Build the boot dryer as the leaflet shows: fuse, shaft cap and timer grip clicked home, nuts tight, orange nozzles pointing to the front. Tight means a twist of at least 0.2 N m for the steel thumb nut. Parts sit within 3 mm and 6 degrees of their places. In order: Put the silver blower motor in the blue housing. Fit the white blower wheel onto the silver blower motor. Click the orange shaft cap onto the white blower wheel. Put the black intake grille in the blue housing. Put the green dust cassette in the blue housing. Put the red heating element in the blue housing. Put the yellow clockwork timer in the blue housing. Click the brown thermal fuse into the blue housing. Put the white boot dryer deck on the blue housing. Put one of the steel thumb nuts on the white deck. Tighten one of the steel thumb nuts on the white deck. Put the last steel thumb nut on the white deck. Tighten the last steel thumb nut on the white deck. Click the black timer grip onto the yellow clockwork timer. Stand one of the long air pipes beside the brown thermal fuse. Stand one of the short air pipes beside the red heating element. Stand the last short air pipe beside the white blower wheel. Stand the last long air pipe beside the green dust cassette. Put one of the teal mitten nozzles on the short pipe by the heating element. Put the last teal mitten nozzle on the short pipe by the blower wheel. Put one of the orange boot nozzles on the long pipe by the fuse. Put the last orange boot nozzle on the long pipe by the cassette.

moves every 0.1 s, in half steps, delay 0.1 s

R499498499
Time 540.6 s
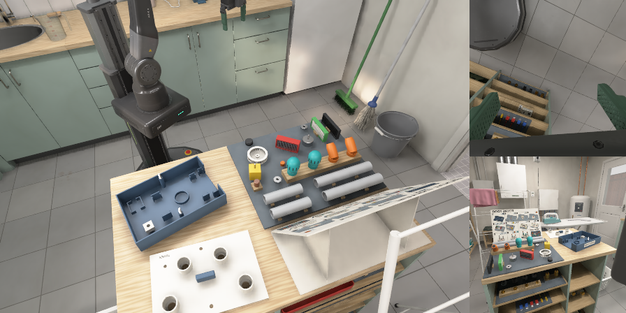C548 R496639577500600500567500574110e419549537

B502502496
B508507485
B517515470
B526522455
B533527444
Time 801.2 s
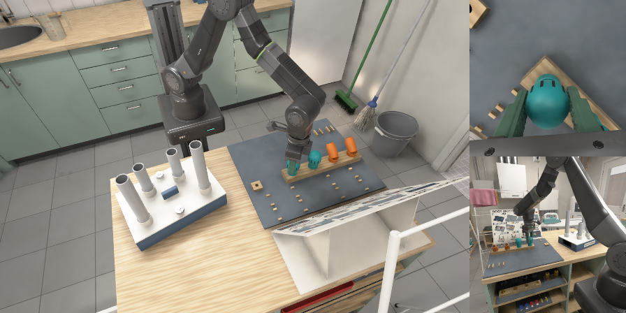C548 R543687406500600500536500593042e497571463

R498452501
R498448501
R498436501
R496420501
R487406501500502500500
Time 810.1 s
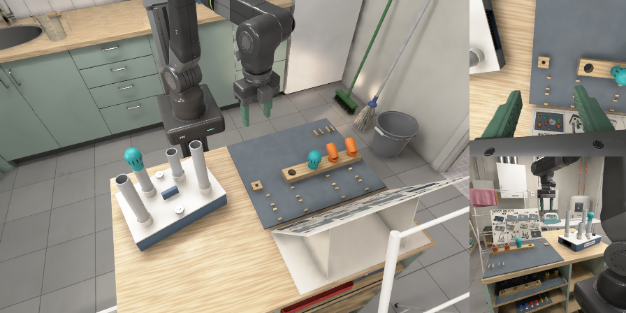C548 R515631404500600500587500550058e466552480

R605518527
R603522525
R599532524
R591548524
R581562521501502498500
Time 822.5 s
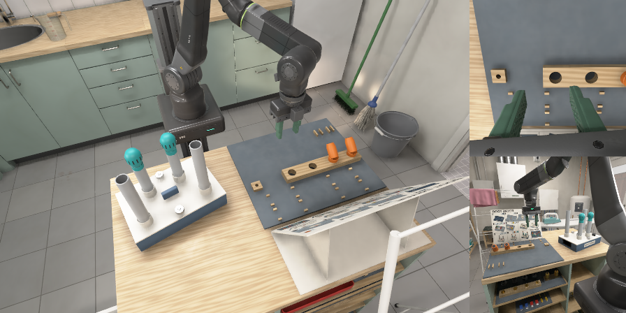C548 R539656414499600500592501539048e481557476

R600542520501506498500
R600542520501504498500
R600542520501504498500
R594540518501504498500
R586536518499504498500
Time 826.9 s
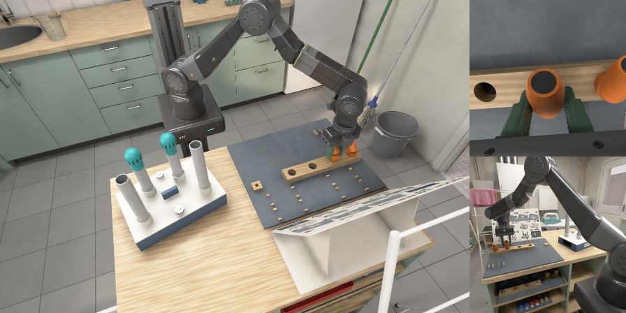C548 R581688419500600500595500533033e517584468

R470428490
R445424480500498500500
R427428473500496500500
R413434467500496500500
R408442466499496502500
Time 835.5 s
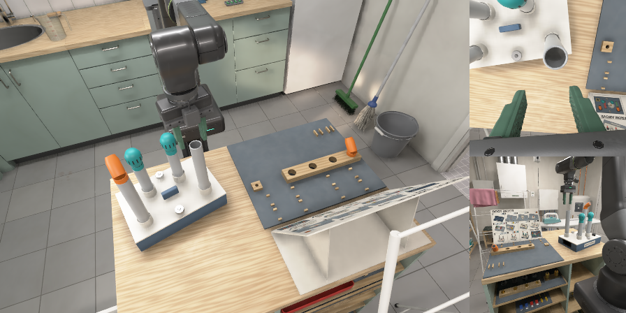C548 R475623376499600500588501548048e458554467

R595536541501504498500
R594536543
R594538543501504498500
R595538541
R595538541498504499500
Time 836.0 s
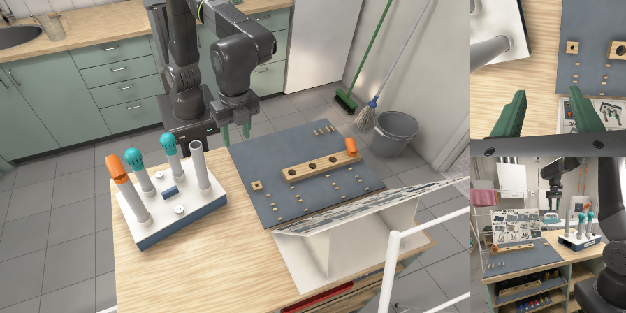C548 R501633387500600500590500544048e466554470

R594538543500504500500
R594538543501504498500
R595538541501504498500
R595538541
R595536541501502498500
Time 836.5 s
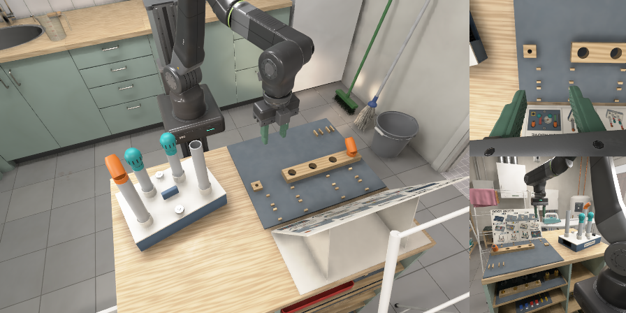C548 R527644398499600500591501541048e477557471

R593538541501504498500
R593538541501504498500
R595538541499504498500
R595536541499504498500
R592536543500504500500
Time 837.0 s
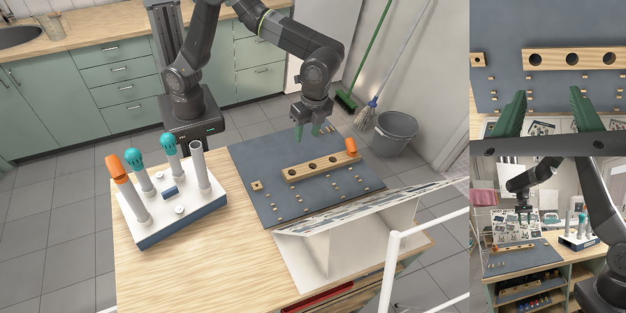C548 R553655408500600500592500538048e492564471

R592536543500504500500
R593538541501504498500
R593538541501504498500
R591536540
R587534539501502498500
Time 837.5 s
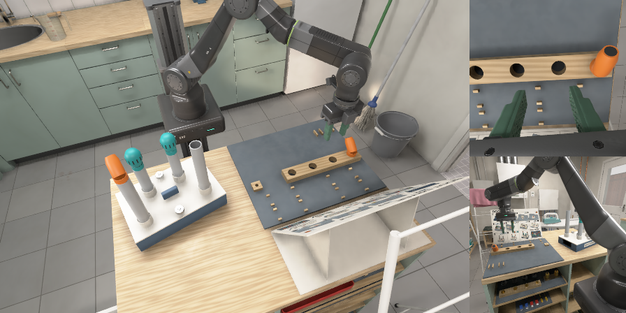C548 R579666419499600500594501535048e509575472

R578532535501504498500
R559524528
R541516519
R518506511
R503500503
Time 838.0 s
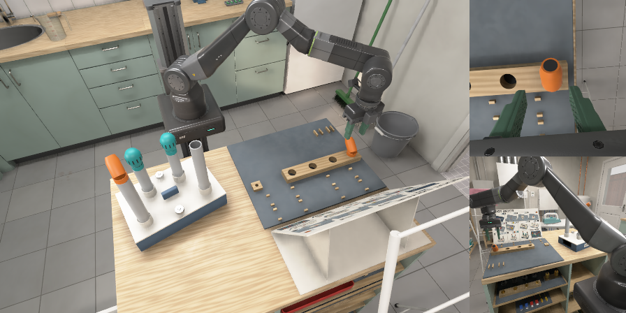C548 R598673427500600500595500533048e522587474

hold
hold
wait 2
R496498501
R494498500
hold
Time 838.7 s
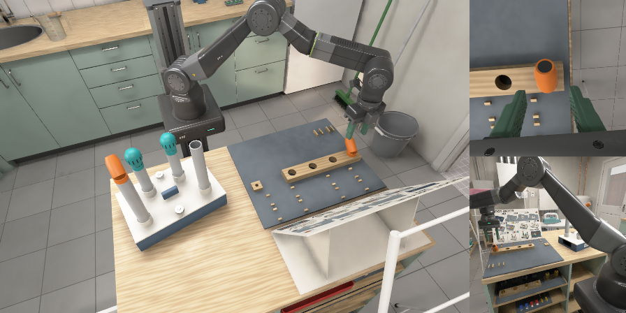C548 R598674428500600500595500533048e523587474

hold
hold
R501516490
R505534481
R504550485
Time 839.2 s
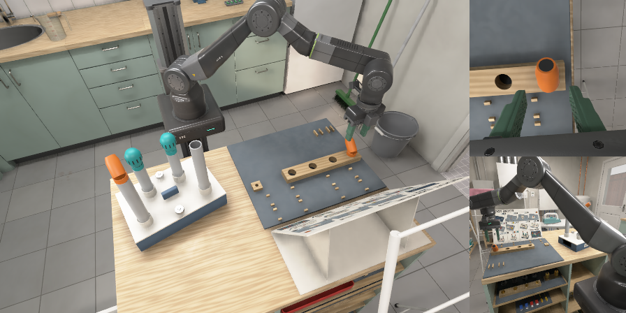C548 R598676426500600500595500533048e523588474

R501552496
R497554503
R497548503
R498540501
R498528501
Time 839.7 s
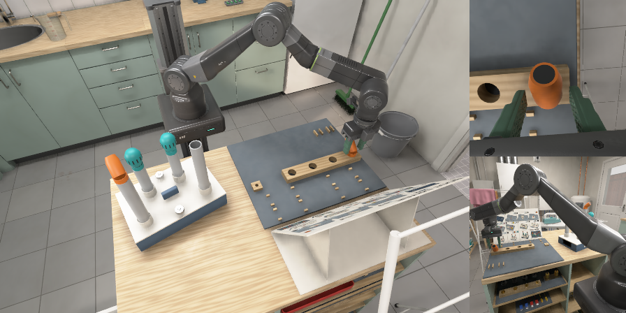C548 R599690425500600500595500533048e527594471

R498514501
hold
hold
R498498499500502500471
hold
hold
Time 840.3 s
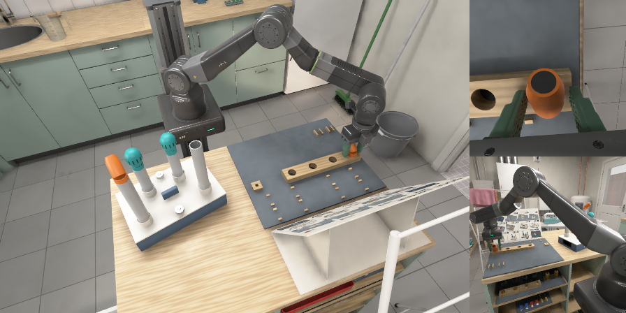C548 R599693425500600500595500532048e528596471

hold
hold
hold
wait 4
R498482501
R498466501
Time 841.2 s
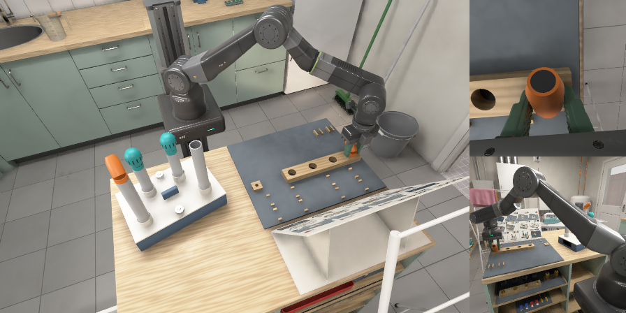C548 R599693425500600500595500532033e528596471

R498456501
R496454501
R480444497500498500500
R459434489
R435432481500496500500
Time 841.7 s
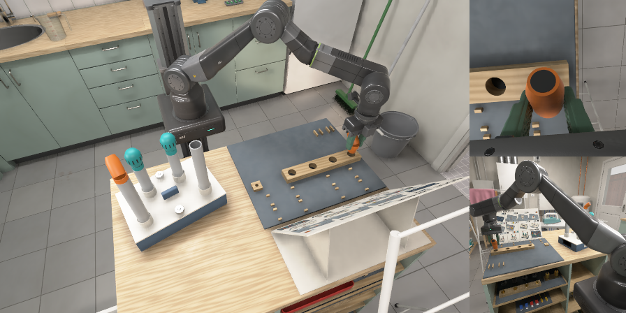C548 R598683424500600500595500532033e524591472

R415440476500496500500
R406446472500494500500
R404448471499494502500
R404450471499494502500
R402450471
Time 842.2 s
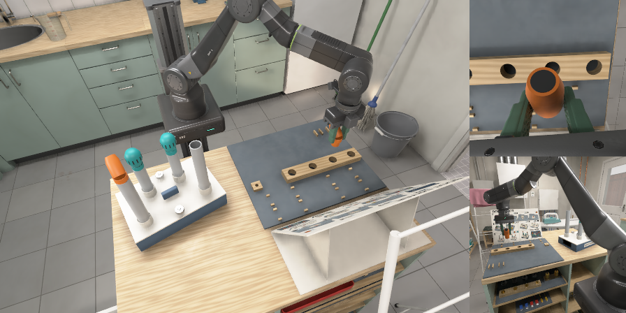C548 R576667418500600500593500537033e508575471

R402450472500496500500
R404448473500494500500
R404448471499494502500
R404450471499494502500
R404450471500494500500
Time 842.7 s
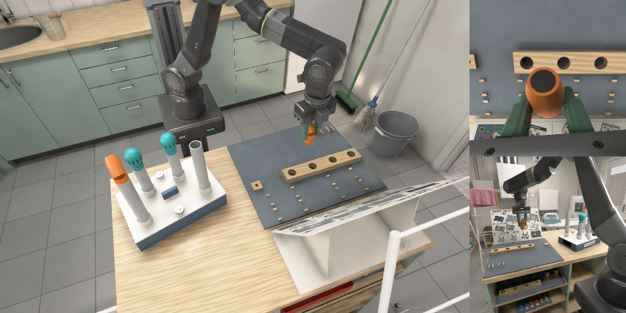C548 R551654410500600500591500541033e490562472

R402450472500496500500
R402450472499496502500
R404450471499494502500
R404450471500494500500
R404450473500494500500
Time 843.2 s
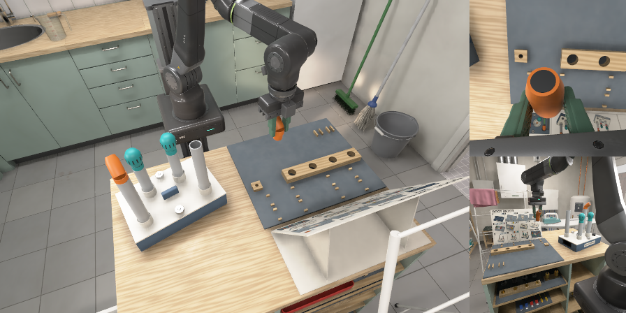C548 R525641401500600500589500546033e474555474

R404450473499496502500
R404450471499496502500
R404450471499494502500
R406452472500494500500
R411454475500496500500
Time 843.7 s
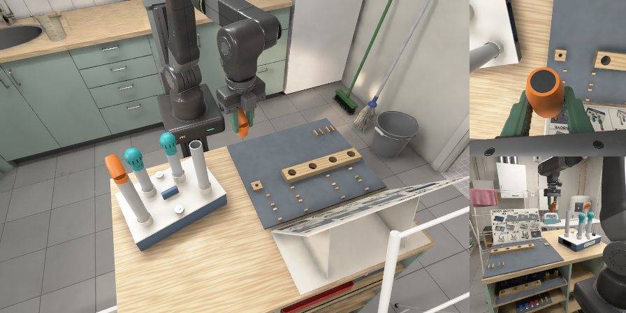C548 R500628393500600500587500550033e463552477

R419458477499496502500
R437466481
R457476489499498502500
R478488496
hold
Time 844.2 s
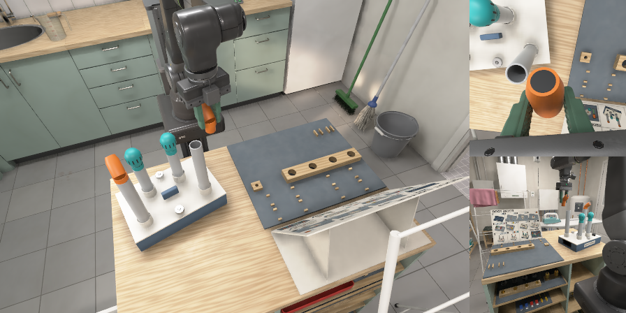C548 R481618388500600500585500553033e457551477

hold
hold
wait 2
R501500502
hold
hold
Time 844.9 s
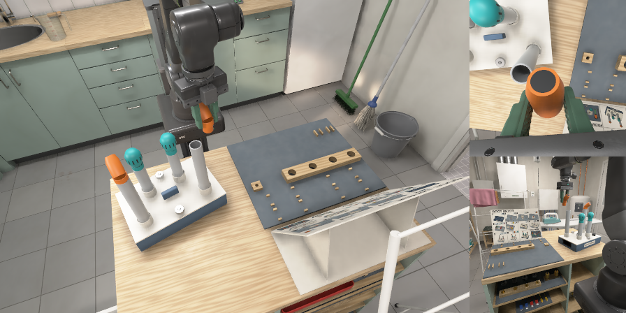C548 R481618387500600500585500553033e457551476

hold
R475510493
R454522486
R451530483
R462532488
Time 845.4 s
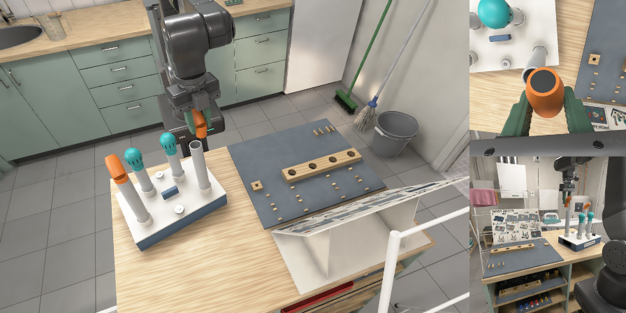C548 R475621385500600500585500553033e456551475

R479526494
R494518500
R499514502
R501512502
R499506502
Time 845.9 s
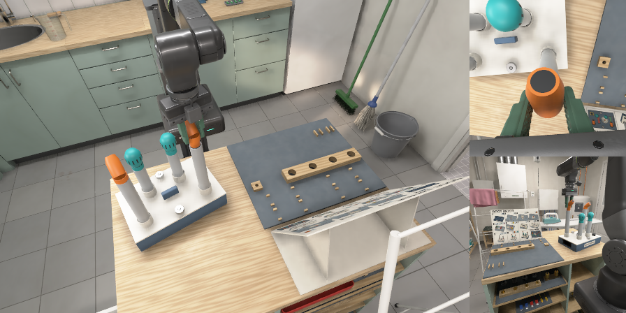C548 R471627384500600500585500553033e455552473

hold
hold
hold
R499518504
R499532502
R499524502
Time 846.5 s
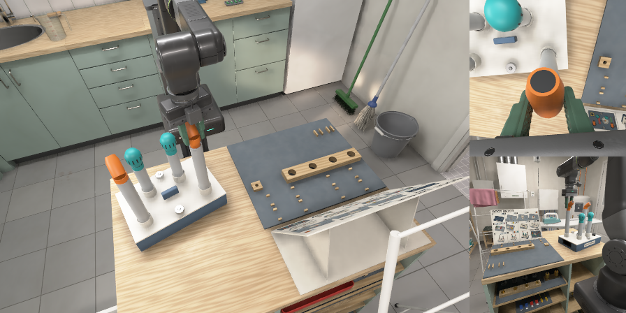C548 R471630384500600500585500553033e455552473

hold
R499502504
hold
R499502502500500500511
R499500502
hold
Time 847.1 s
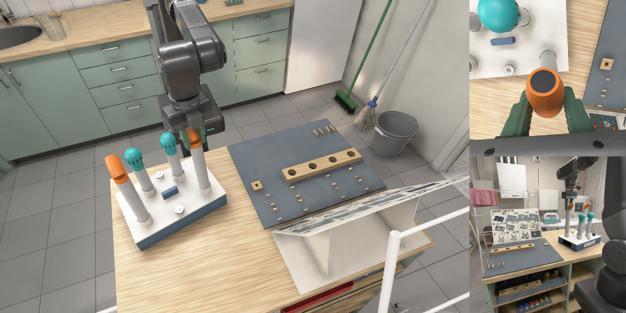C548 R471632384500600500585500553033e455552472

hold
R499498502
hold
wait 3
R499456502
R503414503
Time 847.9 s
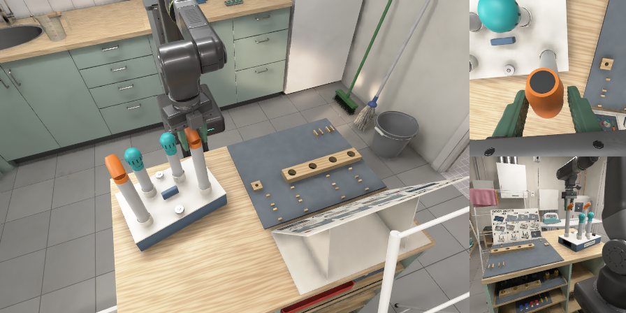C548 R471632384500600500585500553044e455552472

R516402508500502500500
R535416515500506500500
R562446524500508500500
R585478532500510500500
R595498533501510498500
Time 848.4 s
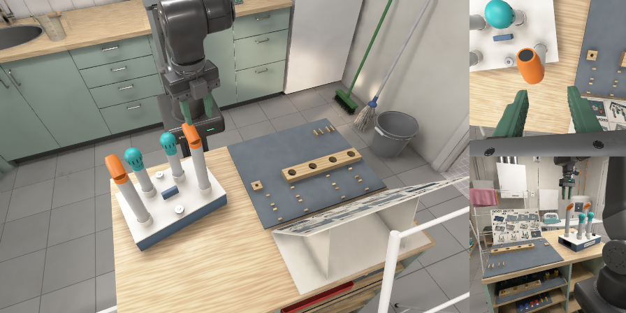C548 R478612386500600500587500550044e456551476

R597504533501512498500
R594508535500512500500
R594508535500512500500
R594508535501510498500
R593510532501510498500
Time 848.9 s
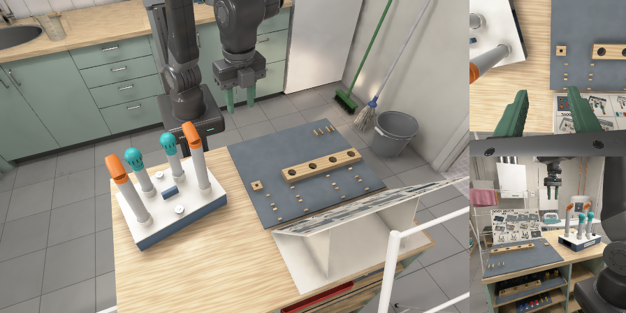C548 R504613395499600500592501540044e463551478

R583518530501510498500
R570526526501510498500
R543530517
R520528509
R505518503
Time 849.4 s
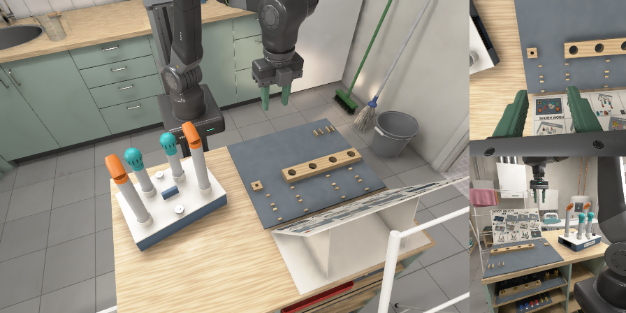C548 R525619402500600500595500533044e471553477

hold
hold
hold
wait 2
R496498501
hold
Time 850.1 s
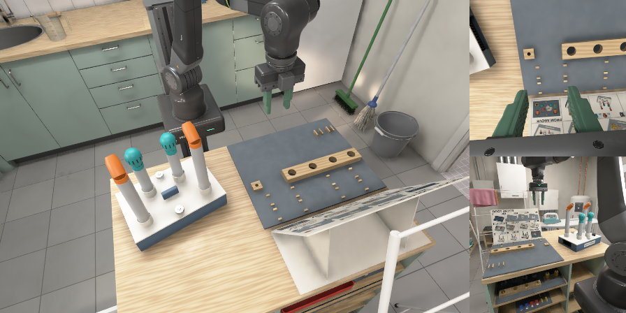C548 R526621402500600500595500533044e472554477

hold
hold
hold
hold
hold
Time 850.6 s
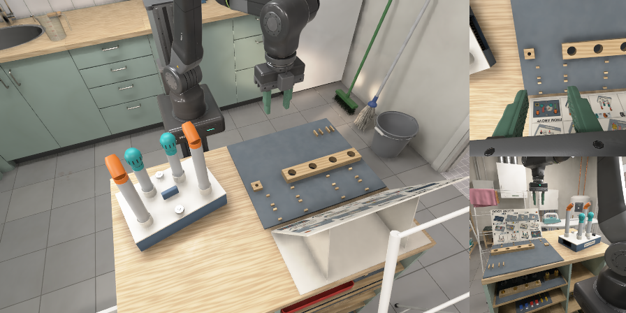C548 R525621402500600500595500533044e471554477

hold
hold
hold
hold
hold
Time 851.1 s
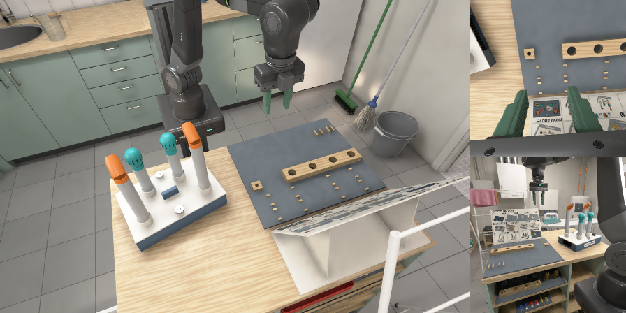C548 R525621402500600500595500533044e472554477

done
